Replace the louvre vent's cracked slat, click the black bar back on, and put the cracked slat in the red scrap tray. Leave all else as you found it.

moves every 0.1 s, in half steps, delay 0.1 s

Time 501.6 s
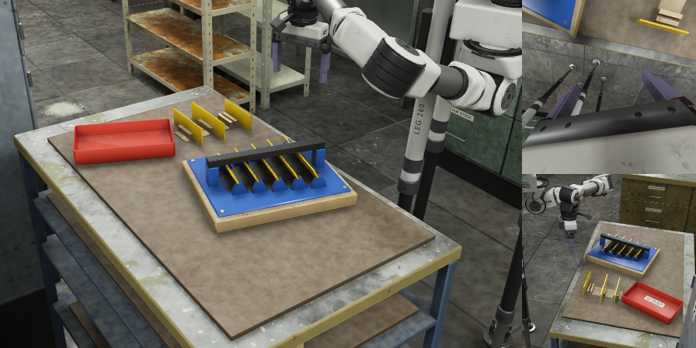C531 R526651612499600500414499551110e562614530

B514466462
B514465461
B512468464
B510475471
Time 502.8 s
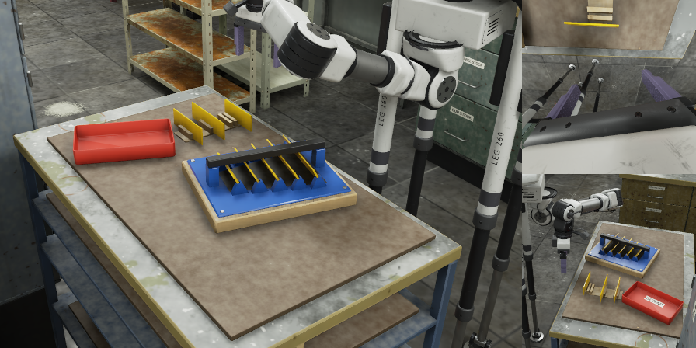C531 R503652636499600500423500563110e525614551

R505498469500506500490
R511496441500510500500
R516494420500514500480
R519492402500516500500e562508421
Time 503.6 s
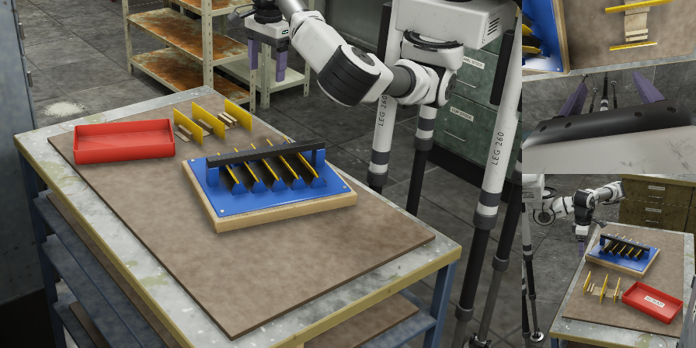C531 R508649605499600500435499576075e543617528

R521492389500520500490e605492443
R521492389500520500500e604496452
R520492386500518500491e604498459
R520490386498518499500e607490468
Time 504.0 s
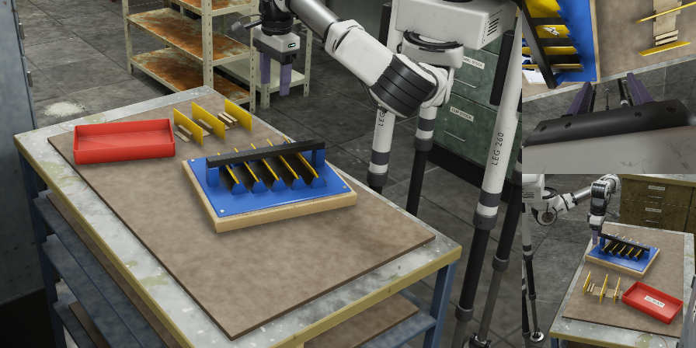C531 R513648581500600501447499585056e565616516

R520492386497520500492e595498477
R518496390497520500500e591498484
R514500395500518500495e575504488
R509510413500514500500e562496496
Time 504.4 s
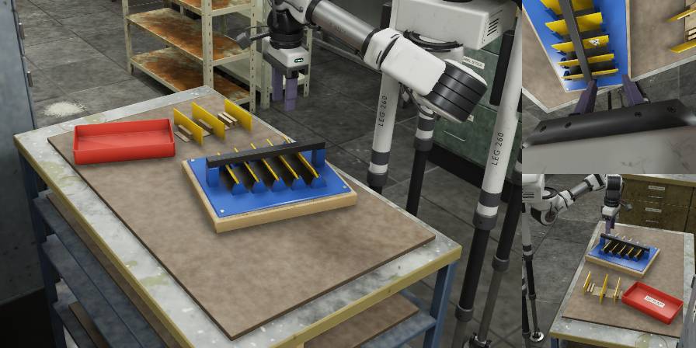C531 R517646555500600500460500592041e589616509

R501522434498510499500e543496499
R494528461
R490528480
R493522493
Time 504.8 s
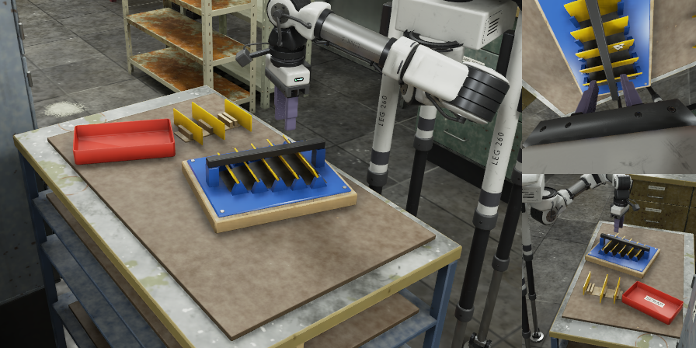C531 R516651546500600500464500593041e594617509

R495512496
hold
R499502502500502500500
hold
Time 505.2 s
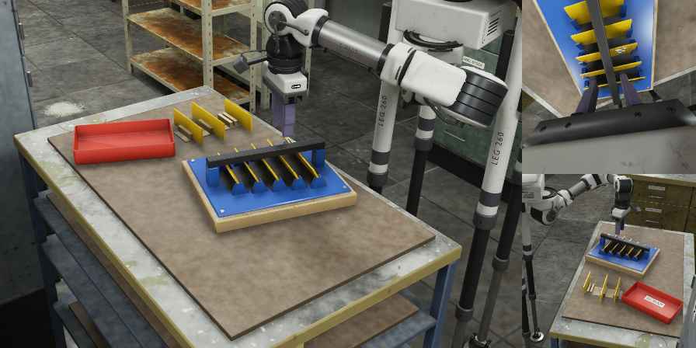C531 R515653545500600499464501593041e594618509

hold
R496508499
R488518496
R480534493
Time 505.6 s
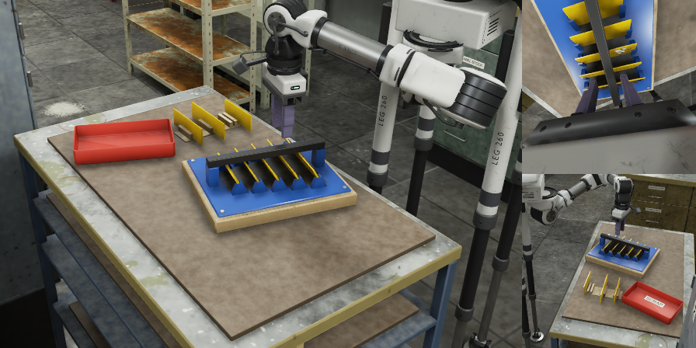C531 R515654545500600499465501594041e594618508

R476544492
R479548495
R485542497
R491532499
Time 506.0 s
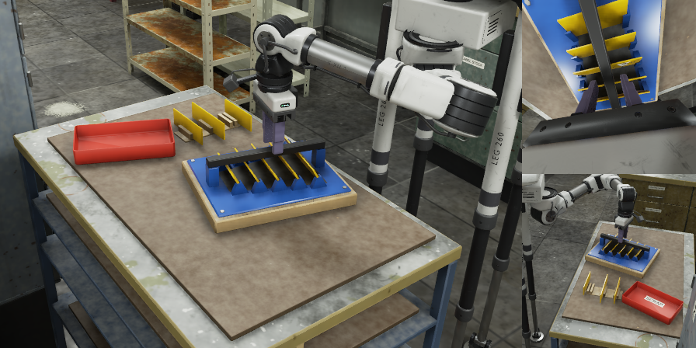C531 R510664544500600500465500594041e590623507

R498520499
R500508500499500502500
hold
hold
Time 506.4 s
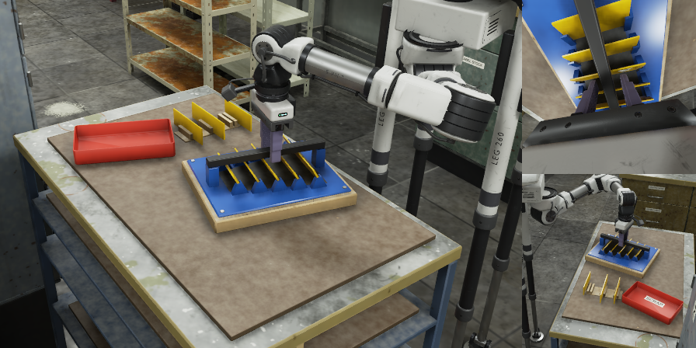C531 R510667544500600499465501594041e590624507

R500500500500500500460
hold
hold
R500502500
hold
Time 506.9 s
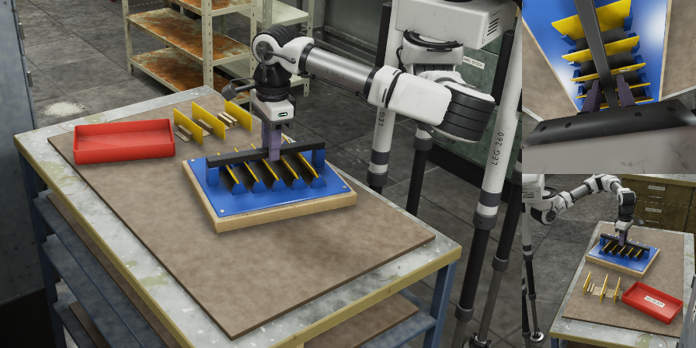C531 R510667544500600499465501594021e590624507

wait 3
R499498502
R499492502
R500482500
R502470497
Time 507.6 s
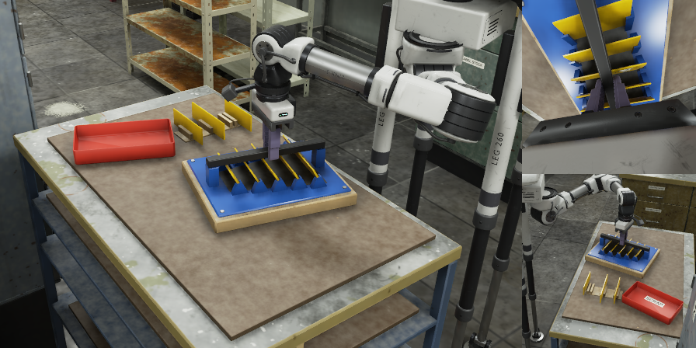C531 R510667543500600499465501594018e590624507

R507462483
R513468462
R523474438
R531482419e556486504
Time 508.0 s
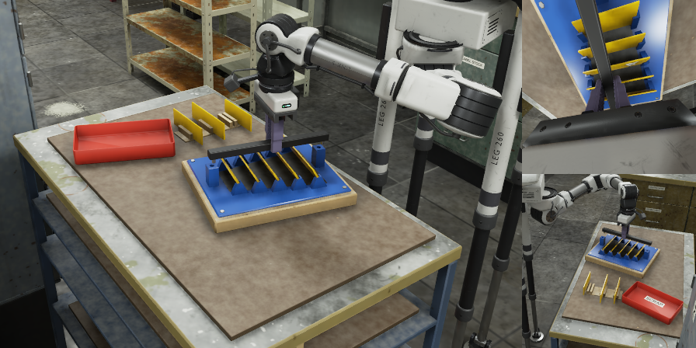C531 R512659538500600499465501594018e593622507

R537492404e566478508
R539500398500500500500e560492506
R537514401e549514501
R533528410
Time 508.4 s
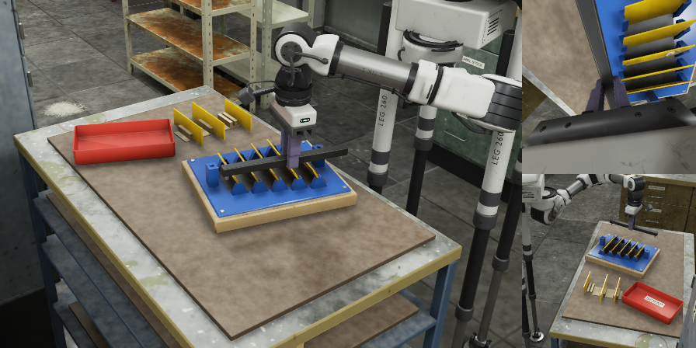C531 R519658518500600500465500594018e605620508

R526546430
R521558451
R513564472
R505560486
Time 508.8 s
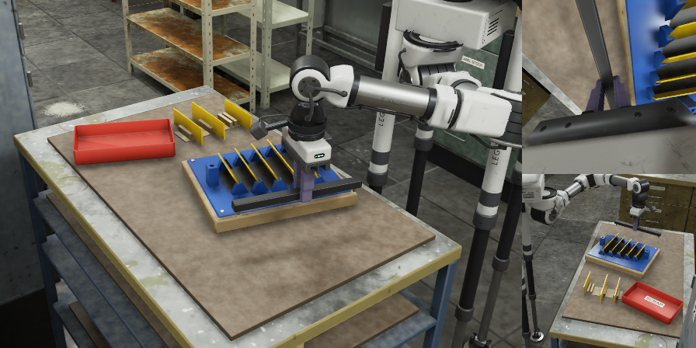C531 R524670504500600500465500594018e613629507

R500546497
R500528500501500498500
R500512500
R500504500500500500500
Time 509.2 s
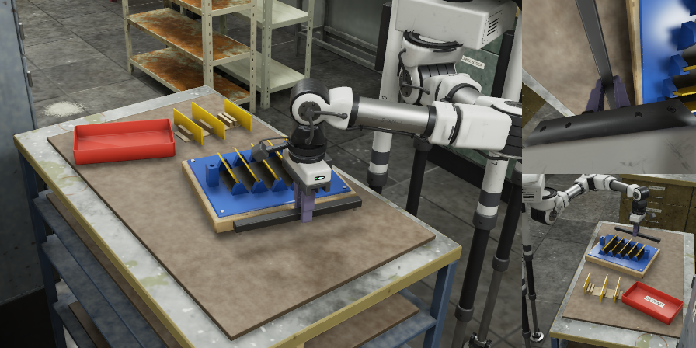C531 R524677504500600500465500594018e613632506

hold
hold
R500508500
R500518500
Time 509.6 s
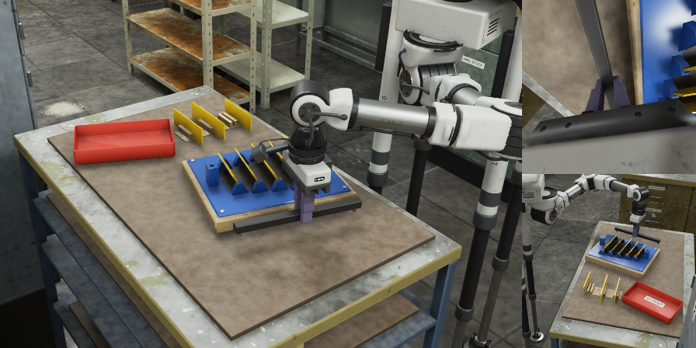C531 R524677504500600500465500594018e613632506

R502526501
R502528501
R499522502
R500516500500500500515
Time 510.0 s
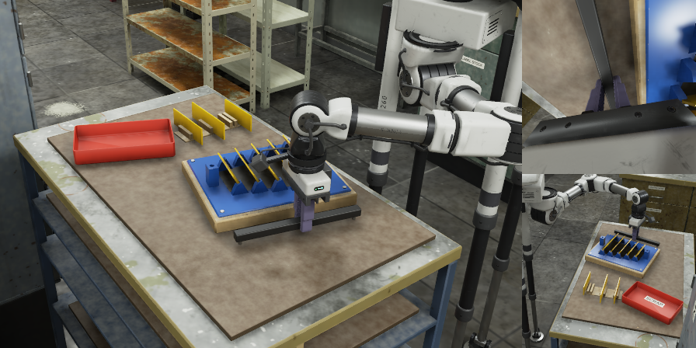C531 R524683504500600500465500594018e614635506

R500510500
hold
hold
hold
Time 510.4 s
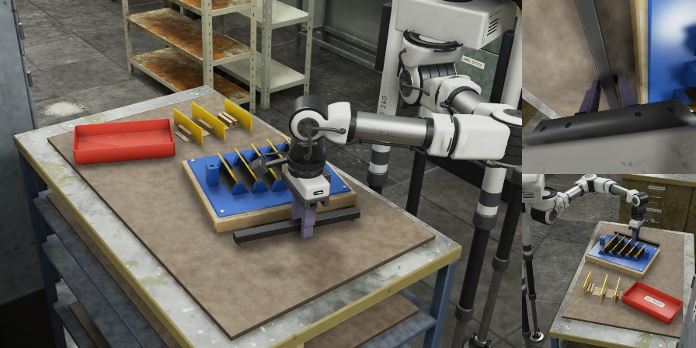C531 R524684504500600500465500594033e614636506

hold
hold
hold
hold
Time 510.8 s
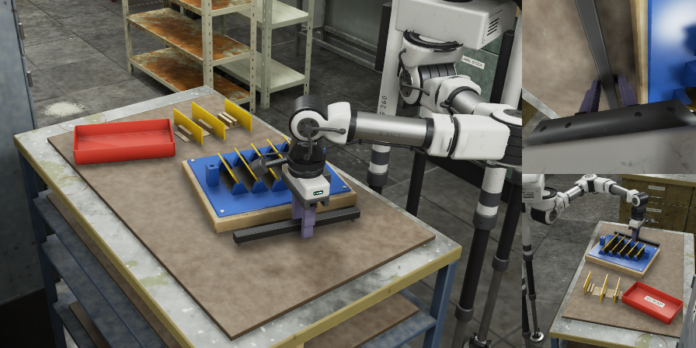C531 R524684504500600500465500594033e614636506

R500492500
R500484500
R500470500500498500500
R501460498500494497500
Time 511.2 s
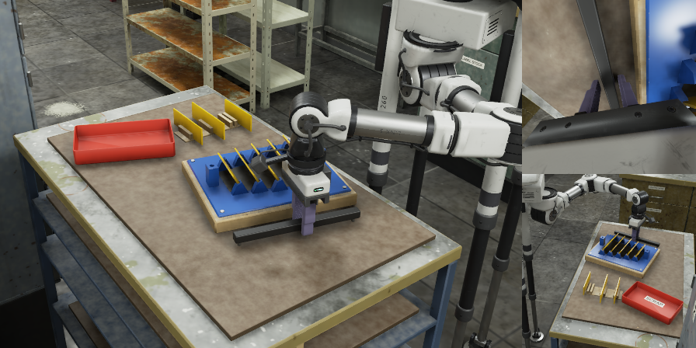C531 R524681504500600500465500594033e614634506

R501450498498486496500
R500444500496480492497
R502446501495472489500
R502450501494466488500
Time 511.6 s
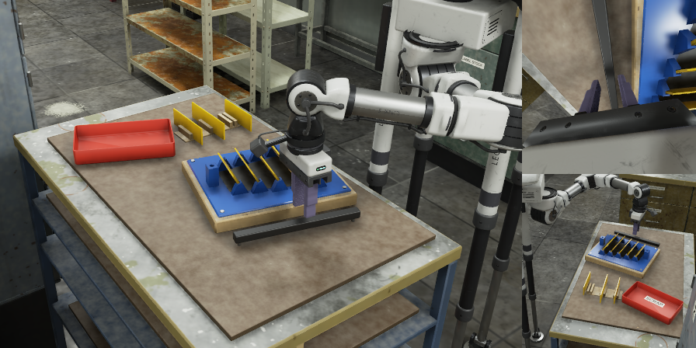C531 R525671504504600498455504589031e612628507

R499454504494464488500
R496458509494464488500
R491464513495464486500
R487472518495464486500
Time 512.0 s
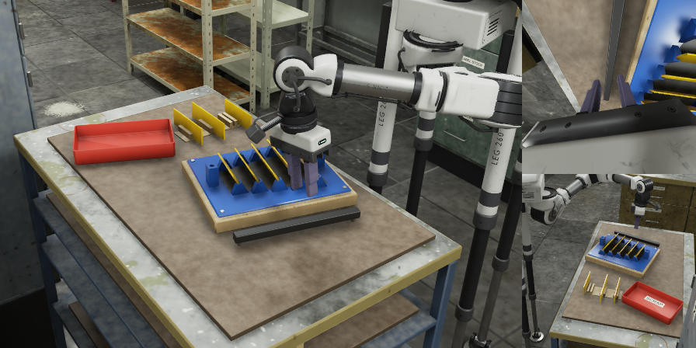C531 R524661506515599496432513572030e604617509

R484478523495464486497
R483484527494464488500
R478488534494464488500
R476494537494464488496
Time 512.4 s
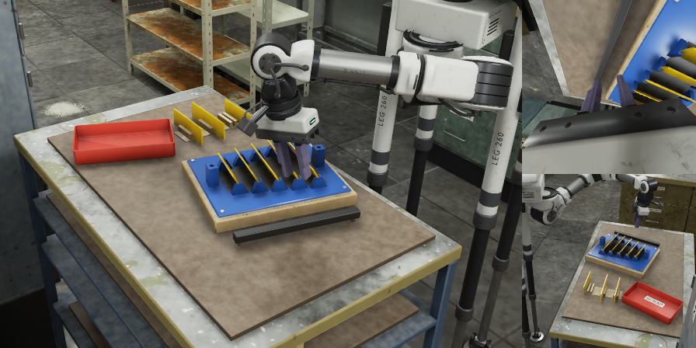C531 R521657510524597497418521554027e597612511

R472498539494464488500
R471500541495464486500e448480514
R471500541495462486500
R470500542494462488500
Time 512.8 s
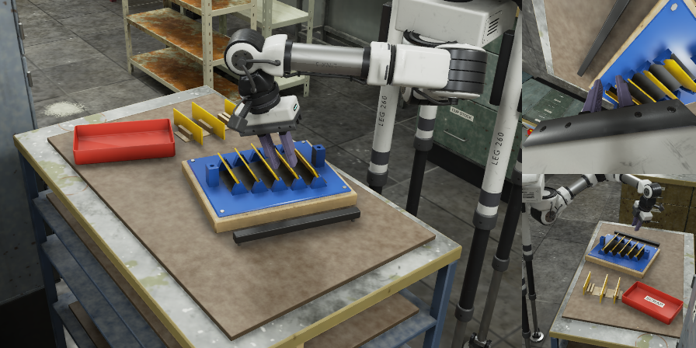C531 R515657519533594501410531529025e587608513

R471502543494464488500
R470502542494464488497
R470502542494464488500
R470502542494464488500
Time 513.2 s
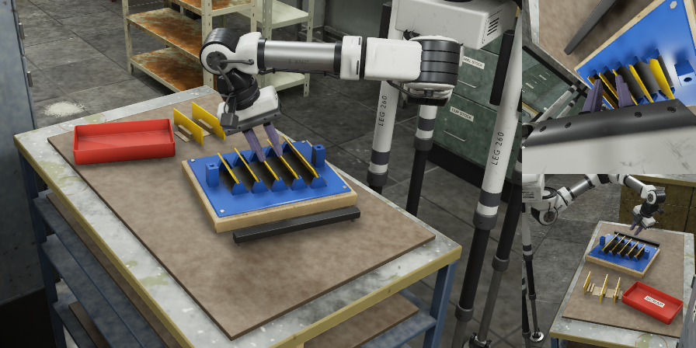C531 R509657528540591507409540503025e576606516

R473504545494464488500
R476510544495466489500e461496516
R482518539497472490500
R491522533496478492500
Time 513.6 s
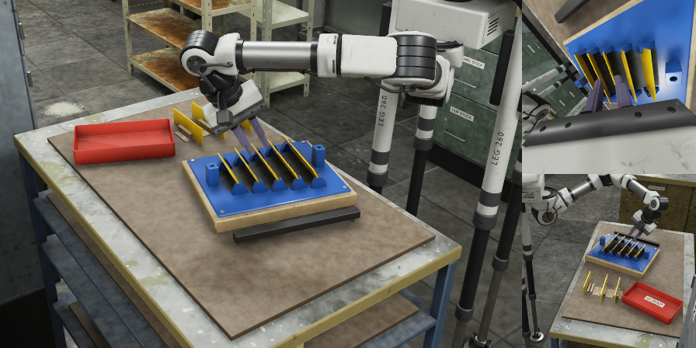C531 R503659538546587515416548477022e565606520

R501524523498484496500
R507524515500492497500
R507518507
R503510502
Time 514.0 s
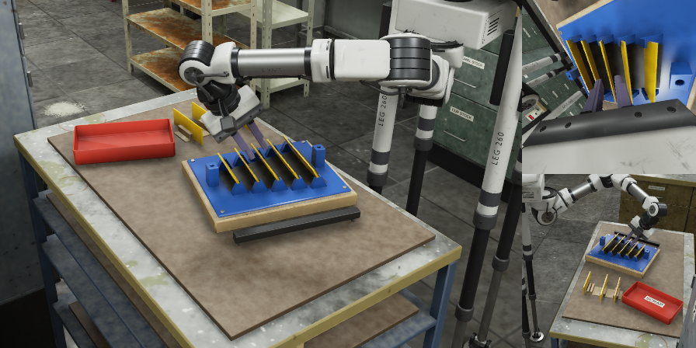C531 R503664541548586517419551470022e565607520

R503504500
hold
hold
hold
R503506502500498500500
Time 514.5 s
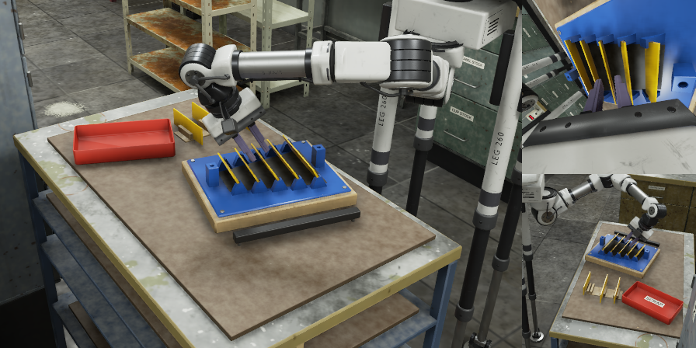C531 R504664541547586517419550470022e565607519

R508514503
R514524505
R515530506502500501500
R514528505
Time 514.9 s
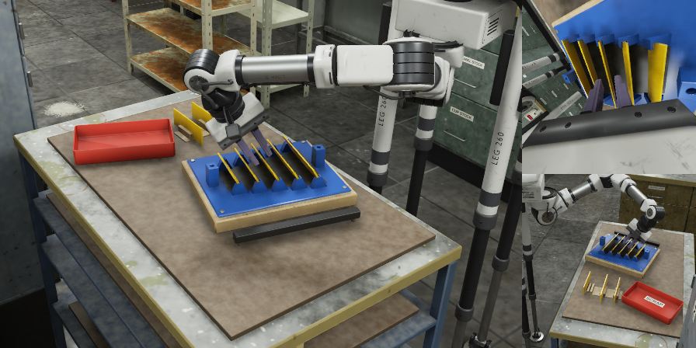C531 R506668542547586518419551470022e566608519

R510520503500498500479
R505510504
R503504502500500500500
R502502501
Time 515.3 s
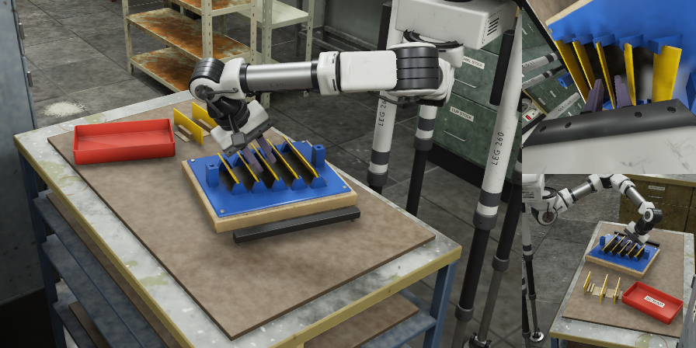C531 R508672543547586518419550469022e568609517

hold
hold
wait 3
R497496498
R494488498
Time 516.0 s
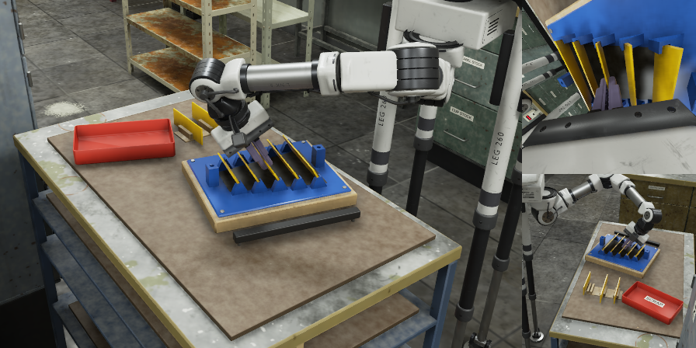C531 R508672543547586518419550469003e568609517

R488478496
R482468494
R473458493499498502500e480482518
R462452495495496504500
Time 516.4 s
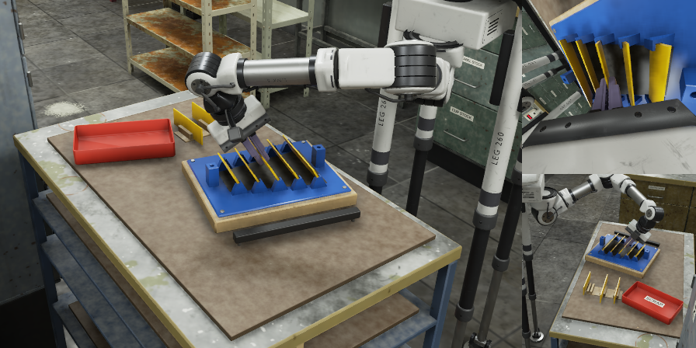C531 R505667542547586519419550469003e566607519

R448456507491490506500
R437464516486486509500
R430478526482480514500e460500521
R428490535480476518500e463504517
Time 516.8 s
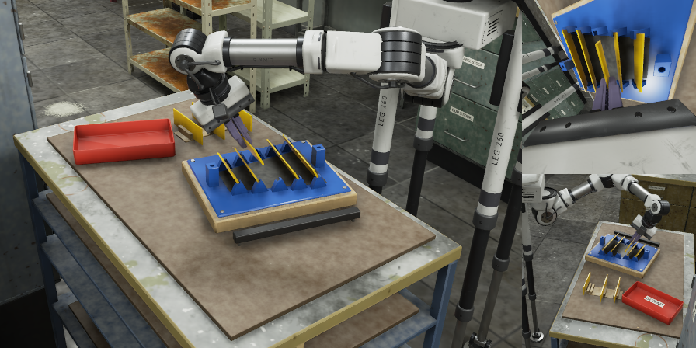C531 R495659543542589516419545461003e560605524

R429500537478474516500e463504520
R430502538477474518500e460508521
R433504538477474518500e462512519
R433504538477472518500e460514521
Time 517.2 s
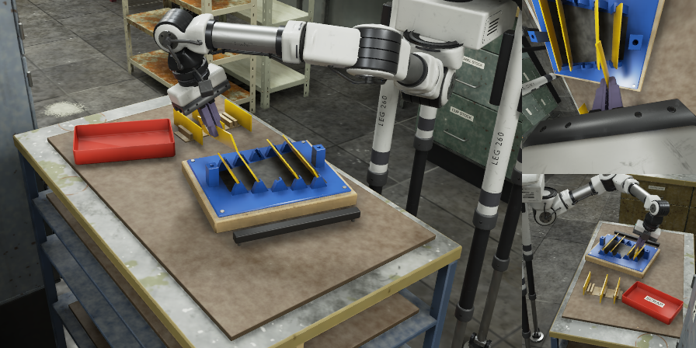C531 R479658552527596507425525439003e549607529

R433502535477472518500e457506528
R433502535477474518500e459498537
R435502535477474518500e456504537
R435502535477474518500e455508539
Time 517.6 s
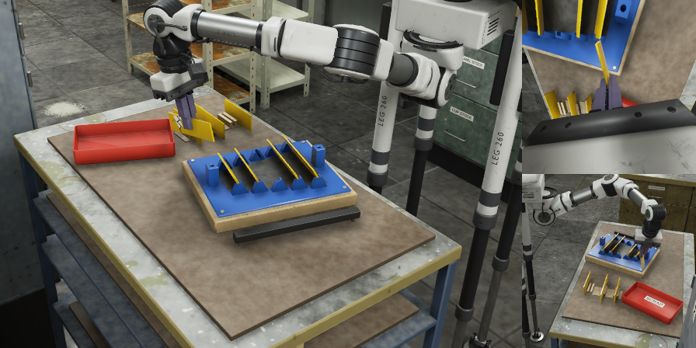C531 R466658558516599497435508424003e543607534

R435502535477474518500e454502546
R435500535477474518500
R434498536477474518500
R435498535476474517500
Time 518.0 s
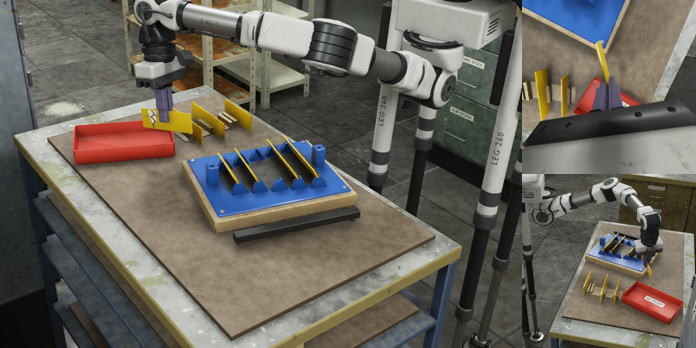C531 R453659566506598483452488413003e533608544

R434500536474474518500
R434502536476474520500
R435508535477476518500
R439518533478478516500
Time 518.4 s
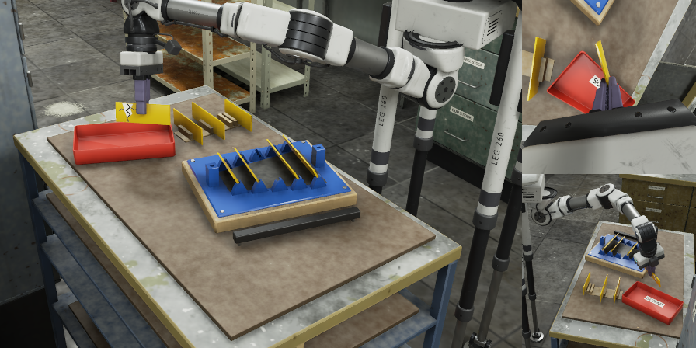C531 R439659574498594467472468410003e523609559

R450532528483482513500
R465540521487486511500
R480536510493492507500
R489526505
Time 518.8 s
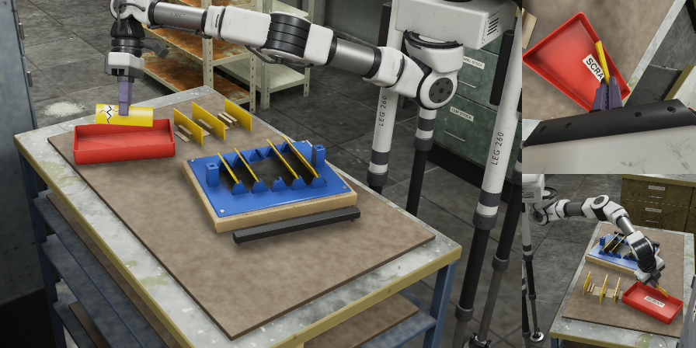C531 R428664580495589455489455412003e515616573

R497514500
R500506500
hold
hold
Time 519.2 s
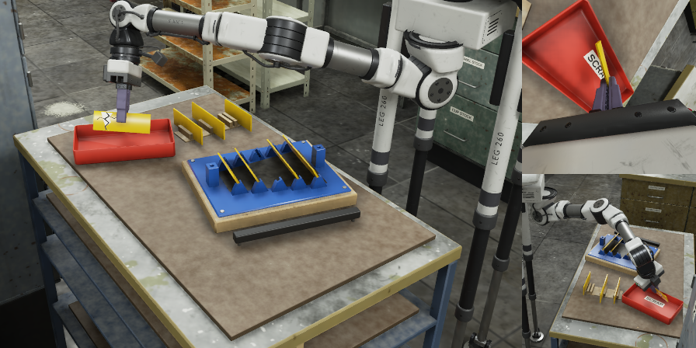C531 R427668580495588454490453412003e514618574

R500514503
R499530504
R499544504
R498546503
